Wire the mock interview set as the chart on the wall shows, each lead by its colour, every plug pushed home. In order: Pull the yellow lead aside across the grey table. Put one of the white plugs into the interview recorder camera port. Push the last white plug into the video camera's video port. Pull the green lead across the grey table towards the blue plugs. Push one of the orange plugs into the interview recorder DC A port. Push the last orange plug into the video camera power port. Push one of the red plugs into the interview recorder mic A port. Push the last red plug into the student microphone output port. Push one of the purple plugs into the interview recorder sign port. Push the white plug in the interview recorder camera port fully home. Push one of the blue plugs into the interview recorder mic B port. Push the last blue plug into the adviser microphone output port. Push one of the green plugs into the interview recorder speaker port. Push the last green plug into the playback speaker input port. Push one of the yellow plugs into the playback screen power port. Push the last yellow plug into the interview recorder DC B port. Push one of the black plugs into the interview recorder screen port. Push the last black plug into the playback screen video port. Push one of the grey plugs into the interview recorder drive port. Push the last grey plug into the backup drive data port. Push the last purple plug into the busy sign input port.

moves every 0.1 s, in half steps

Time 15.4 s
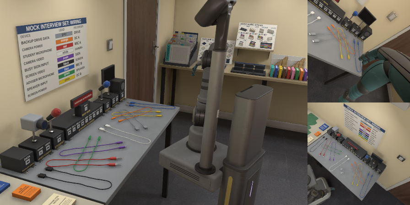C521 R573614661500600500424500566081t513490603i518589604m503590605e569571573

R499500502
R499494502
R499480502e500482500
R499462502e500464500
R499452502e500450500
R499452502e500450500
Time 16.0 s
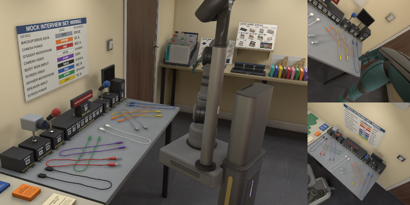C521 R573608661500600500425500566081t513490603i518589604m503590605e569566573

R499464502e500458500
R498480499
hold
hold
R499498502
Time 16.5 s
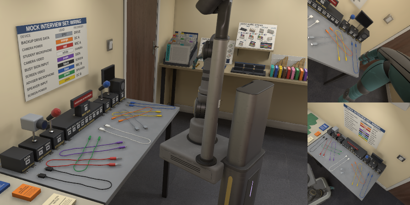C521 R573604661500600500424500566081t513490603i518589604m503590605e569560573

hold
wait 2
R492502503499502502500
R479508508496508509500
R458516514492514518500
R436524520487522529500
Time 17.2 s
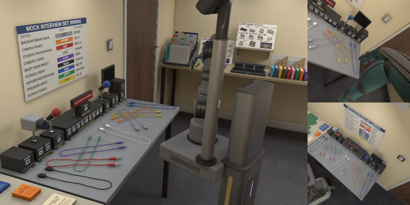C521 R570604662497600499426498568081t513490603i518589604m503590605e568560573

R415532523480532539500
R397538524473542551500
R380544523462552560500
R370550520453562566500
R364558515439570571500
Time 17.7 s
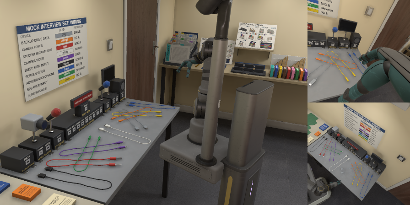C521 R544613667454587484457494590081t513490603i518589604m503590605e568561576

R365568507425578574500
R368582500412586574500
R377608491401598569500
R386642481400602551500
R399666470419590518500
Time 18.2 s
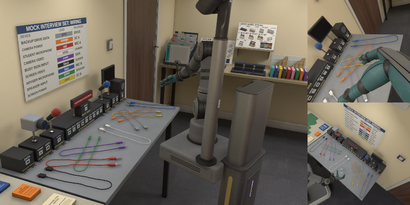C521 R514633667407537492513550585081t513490603i518589604m503590605e564562581

R412664462451562482500e470516552
R425646457482534457500e468520556
R433622454501514445500e466524555
R440602444509506441500e459528552
R444582440515502443500e457530546
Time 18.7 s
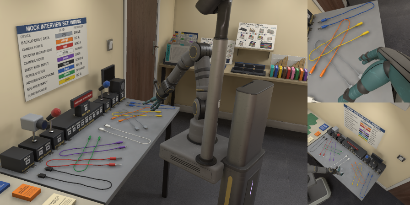C521 R498663659418557510548558566081t513490603i518589604m503590605e557567593

R453564435517500448500e455530541
R462548433517500453500e457532538
R470532431520498456500e457532531
R473518433520498461500e460532526
R478508437519498467500e463530523
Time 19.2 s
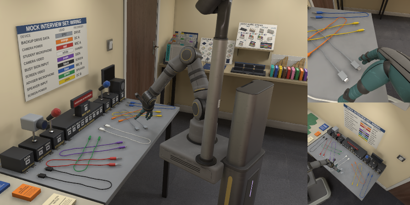C521 R489677642448583521565523572081t513490603i518589604m503590605e547573601

R484500442518498471500e468526518
R490496449515498476500e471524515
R490492458514498480500e475520511
R492492468511498485500e481516509
R495494478507498490500e487512505
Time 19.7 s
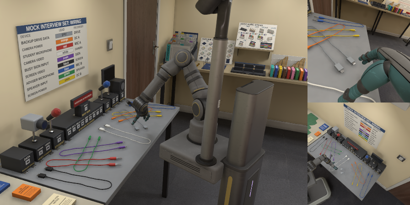C521 R487676631463588531566502575081t513490603i518589604m503590605e541579605

R499496487504500495500e492506503
hold
hold
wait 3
Rm500498500
Ri498500500m500484499
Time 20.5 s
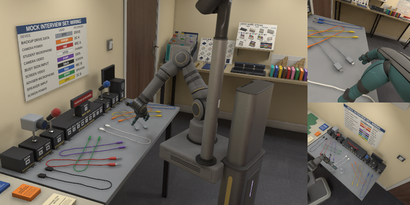C521 R487675630465588532566499575081t513490603i518589604m503588605e540579605

Ri496500500m500463488
Ri496500500m501453468
Ri497500500m502465463
hold
Rm501496488
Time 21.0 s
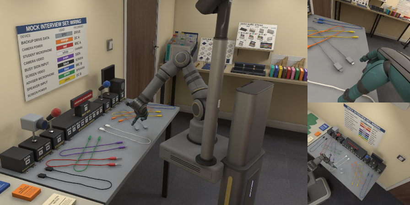C521 R487675630465588532566499575061t513489603i513589604m505537568e540579605

Rm500498494
Rm500500496
Rm500500497 B502497503
B508489511
B517479523
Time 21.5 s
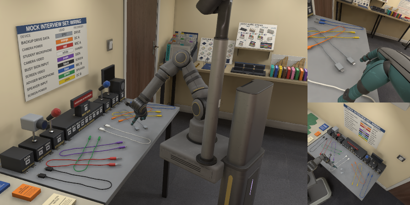C521 R485675630464588532565499576061t513489603i513589604m505536563e540579607

B525469534
B532461543
R499500502 B538455550
B542451555
B543450556
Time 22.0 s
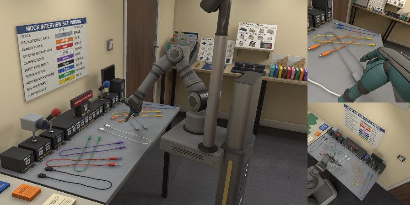C521 R473675643459588525551499586061t513489603i513589604m505536562e532579626

B541451555
B538455551
B533460545
B527468536
B519477526
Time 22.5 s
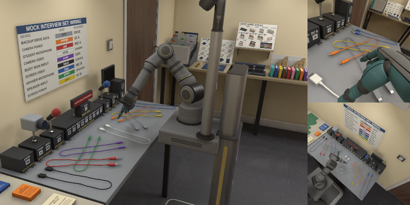C521 R460676652456588518537499593061t513489603i513589604m505536562e520579646

B510488514
hold
hold
hold
hold
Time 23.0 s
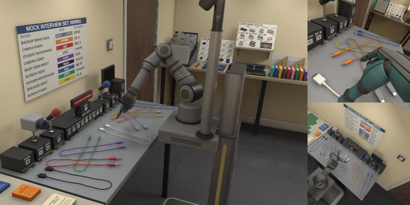C521 R459675652456588518535499594061t513489603i513589604m505536562e518579649

R499500506
R496504523499502497500t500506501i500495501
R491506544498504495500t500509500i500490498
R488512571496506494500t500512495i500488494
R482514593495508491500t500513488i500487487
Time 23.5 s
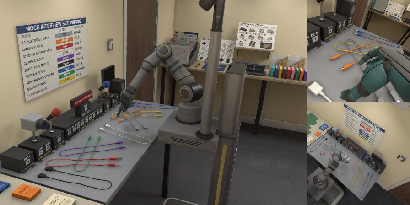C521 R457677661459589517538499593043t513501602i513576601m505536562e518580651

R480514612495510491500t500511488i500489489
R477514624494510489500t500511491i500490493
R478516622495510491500t501511496i501490498
R480518612495508491500t501509498i501489499e499540541
R484520594496508494500t501511499i500495500
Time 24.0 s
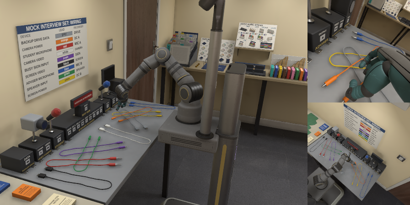C521 R453681685467593517544500590020t514516591i514560592m505536562e518587659

R487524578498506495500i501495500
R491528553499504497500t499498500i500498500
R494530532t500501499i502492497m500500498
R497520516t500499500i500498500m500501500
R498510505t501502500m500500501
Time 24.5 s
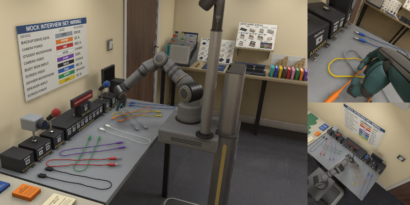C521 R451687697470594516547500588011t514522590i515553591m505537562e516594664

Rt501502499i500499500m500500501
Rt501508497i501492497m500500498
Rt500501500i500499500m500500499
R499500502i499503501m500500501
R483504508498498499500
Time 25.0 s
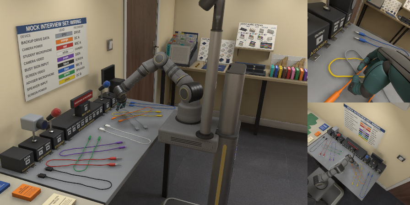C521 R451687697470594516547500588008t515525590i515553591m505537562e516595664

R467512516498494499500t500499501m500500501
R456528520500490500500
R456542520500486500500
R467550514499486502500
R481548509499486502500
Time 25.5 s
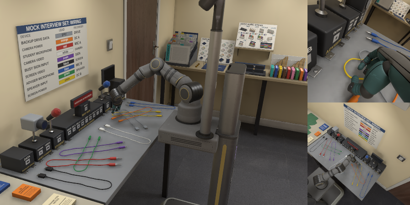C521 R443694700469594513540500592009t515524591i515554591m505537563e512603665

R491540505499488502500
R497530503500490500500
R500518500500494500500
hold
hold
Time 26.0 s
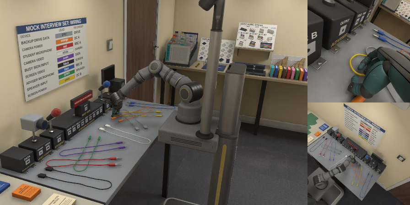C521 R442700701468594511534501594009t515524591i515554591m505537563e510607665

hold
Rt500503500i500498500
Rt500505500i500496501
Ri500496500
Ri501495500
Ri501495500
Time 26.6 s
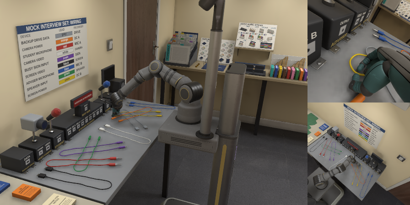C521 R442700701468594511534501594002t515529591i515550592m505536562e510607665

Rt500501500i501495500
Rt500502500i500495500
Rt500503500i500495500
Rt500504500
Rt500504500i501495499
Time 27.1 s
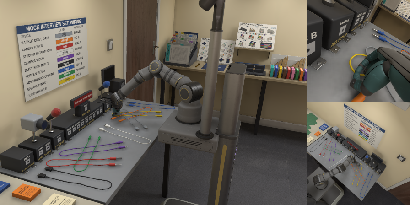C521 R442700701468594511534501594000t515532591i516543592m505536562e510607665

Rt500504500i501495498
R499498502t500505500i501496498
Rt500505499
Rt500506499
R500498500t500507498
hold
Rt501503497
R502498501t502506496i501494496m500500498
Rt502508494i501491493m500500497
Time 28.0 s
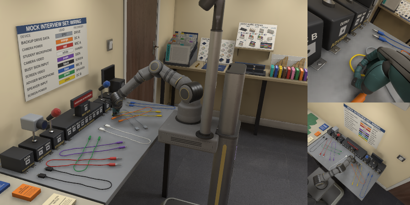C521 R441700701468594511534501594000t514535592i517543593m505536562e510607665

Rt501507496i500495496
R500494500t501503498i499498498m500500497
R500478500t501502499i500499499m500500497
R500458500500502500500t502502498
R500434500500504500500i501498498
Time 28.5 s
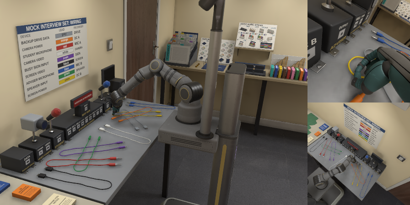C521 R442696701468594511534501594000t514535591i517544592m505537557e511604665

R500414500
R503398499499504497500
R504390502499506497500t500502499i500498499e529448493
R504386500499506497500
R504386502499508497500
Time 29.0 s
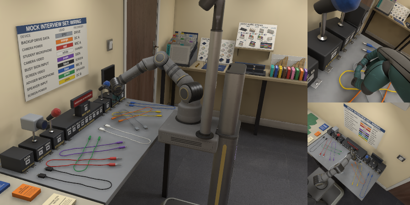C521 R442677701469594512537501593000t514535590i517544591m505537557e517593663

R506386501499508497500
R508386501499508497500
R509386500499508497500
R511384500499510497500
R511384500499512497500
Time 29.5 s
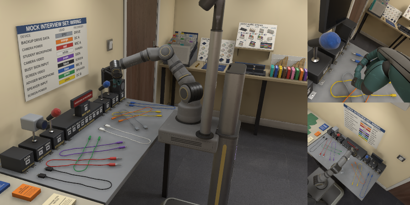C521 R444648701472595513544500590000t514535590i517544591m505537557e523583659

R514386502497512497500i500499499
R514386502497512497500
R518388504497514497500t500501499
R519388502497514497500
R522388501499514497500
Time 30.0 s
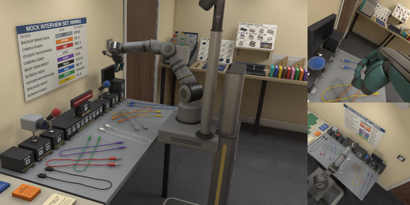C521 R448622701475596514553501585000t514535590i517544591m505537557e525578654

R527390499500514496500
R537392497498514495500
R547398488497514497500t501502499i500498499
R558406482497514497500
R571416475499514497500
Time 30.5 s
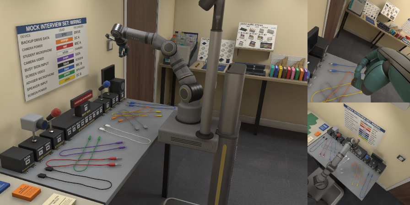C521 R457598699479597515561501579000t514535590i517544591m505537557e525575650

R581426471497512497500
R589438463497512497500
R595450460497510497500
R597460456499510497500
R599470455497510497500
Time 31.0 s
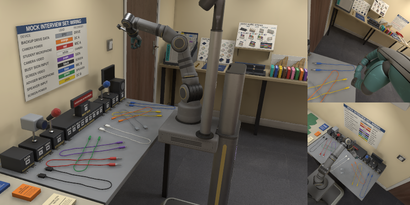C521 R477584691482597516568501573000t514535590i517544591m505537557e540564640

R598480452497510497500
R596486453497508497500
R588492456499508497500
R576494462
R562498469498506499500e515510417
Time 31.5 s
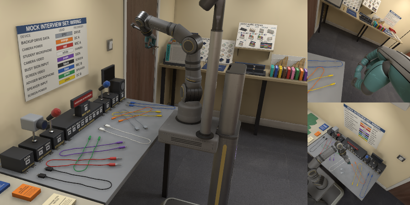C521 R498581680484597516572500569000t514535590i517544591m505537557e551560614

R553500476496504498500e512510435
R540500481497506497500
R528500486
R516500494
hold
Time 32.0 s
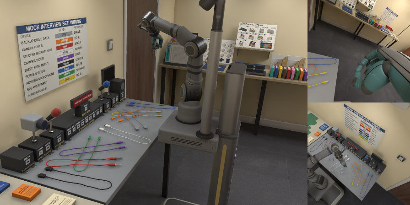C521 R507581676486598515574500567000t514535590i517544591m505537557e554562603

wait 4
R498500504i500499499
hold
hold
R497500503t500501499
hold
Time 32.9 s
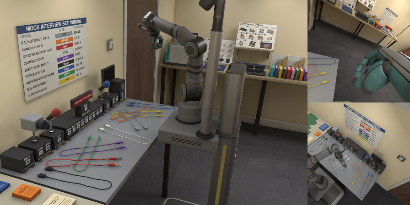C521 R507581676486598515575500567000t514535590i517544591m505537557e554562604

hold
hold
R490518507500498500500t500500499i501500500m500500501
R480538511501496503500t500495501i500505501m500500502
R467562516501490503500t500489501i499511501m500500504
R457578518503486503500t500488501i498512500m500500505
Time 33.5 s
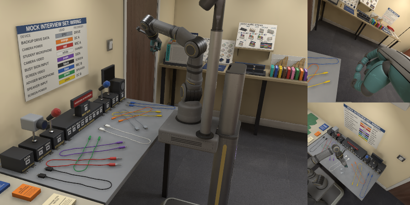C521 R504587677485598515573501568000t514530590i517549592m505536559e554562604

R447596520503484503500t500492500i498508500e494498513
R441608524503482503500i498503500e488496521
R438616527503482503500i499500500
R437618528505480504500t501500500
R436618526504482506500i500499500
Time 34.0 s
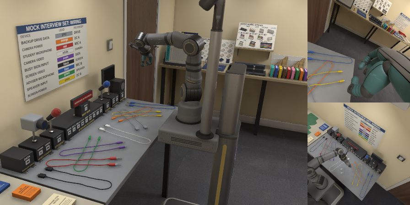C521 R491611683481597515563500578011t514523590i514556592m505536563e551561612

R436618526504482506500t500501500
R434620525502484505500i500499500
R433620527502484505500
R433620527502484505500
R434620525502484505500
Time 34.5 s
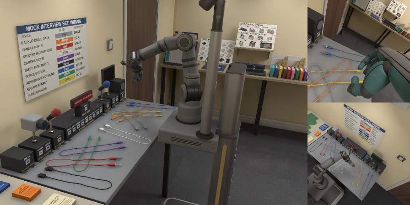C521 R476638688476596514553500585010t514523590i515555592m505536563e544563637

R434620525504484506500
R436620526504482506500
R438618527504482506500e438568579
R440614526502484505500
R445604524502486505500
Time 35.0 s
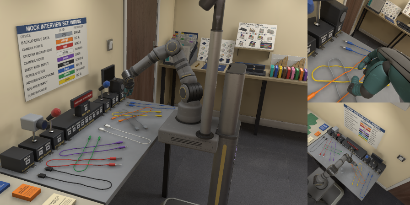C521 R462665693471595512541501591010t514523590i515555592m505536563e531576657

R451594522502486505500
R459580519503488503500
R467568516503492503500
R475554511
R485542509
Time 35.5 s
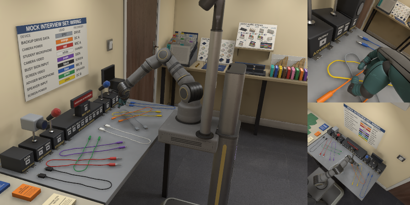C521 R453682697468594511534501594010t514523590i515555592m505536563e521589664

R493524506
hold
hold
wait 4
R501500498
hold
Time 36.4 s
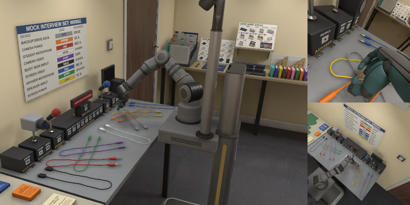C521 R451686697468594511534500594010t514523590i515555592m505536563e519592664

hold
hold
R481506507
R463514514
R452532518
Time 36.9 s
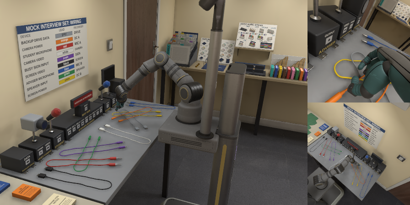C521 R448688699468594511534501594010t514523590i515555592m505536563e517594664

R455546517
R468554512
R479552508
R491542505
R497532501
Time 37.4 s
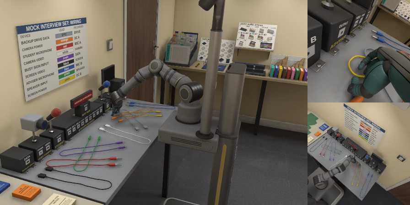C521 R442698701468594511534500594010t514523590i515555592m505536563e511605665

R500518500
R500508500500498500500
hold
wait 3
R500500500
R500502500
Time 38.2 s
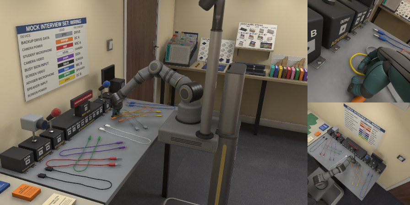C521 R442701701468594511533500594010t514523590i515555592m505536563e510607665

R500504500
hold
R500504500
hold
R500500500
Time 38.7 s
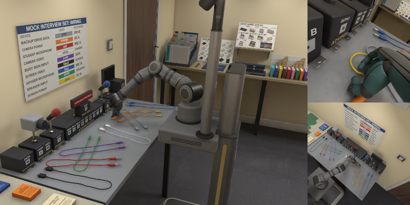C521 R442701701468594511533500594010t514524590i515555591m505536563e510607665

Rt501501501
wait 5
R499500502t500504500i501495500
R501500503
R500502504i500495500
Ri500495500
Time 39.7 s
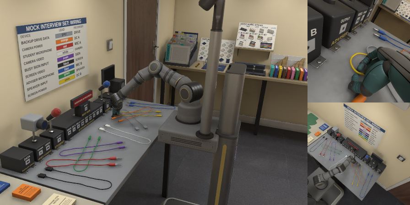C521 R442701701468594511533500594003t515528591i515551592m505536563e510607665

Rt499501500i500495500
Rt499501500i500495500
Rt499503500i500495500
Rt500504500i501495499
Rt500504500i501495499
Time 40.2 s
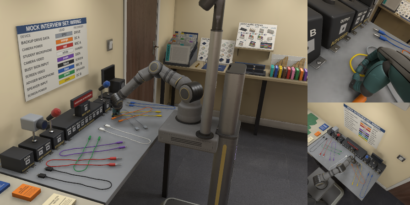C521 R442701701468594511533500594000t515530590i516544592m505536563e510607665

Rt500504500i501495499
Rt499500500i500499500
Rt500504498i501496497m500500499
Rt500507496i501493495m500500497
Rt501509495i502491494
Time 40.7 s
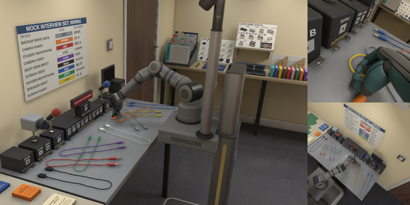C521 R442701701468594511533500594000t515531591i517543592m505537562e510607665

Rm500500497
Ri501492495m500500497
hold
Rm500500497
hold
Rm500500497
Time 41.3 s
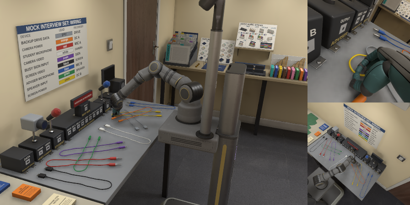C521 R442701701468594511533500594000t515531590i516543592m505537556e510607665

hold
R502500501m500500498
R502496501m500501498
R499490502
R499480502t500507497i501493496
R500472500t500505498i501495497
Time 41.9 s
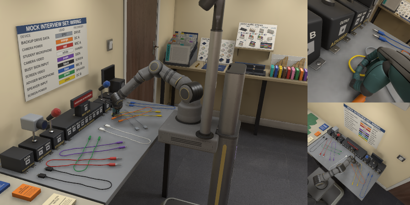C521 R442700701468594511533500594000t515531590i517543592m505538553e510606665

R500466500t500504498
R500468500i499496497m500500501
hold
hold
Rm500500501
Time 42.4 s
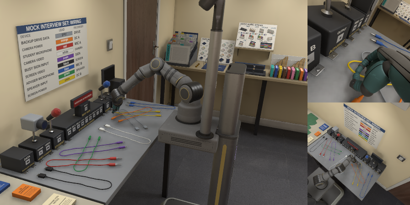C521 R442695701468594511533500594000t515531590i516543592m505538554e512603665

hold
hold
hold
R500478500500502500500
R500454500
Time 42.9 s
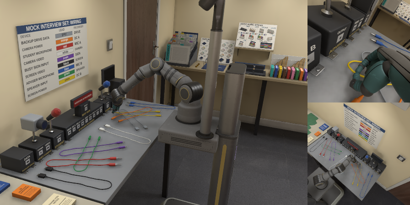C521 R442695701468594511533500594000t515531590i516543592m506538554e512602665

R502428501500504500500
R502414501500504500500
R502400501501506498500
R503390499499506497500
R504386500499506497500i501495497
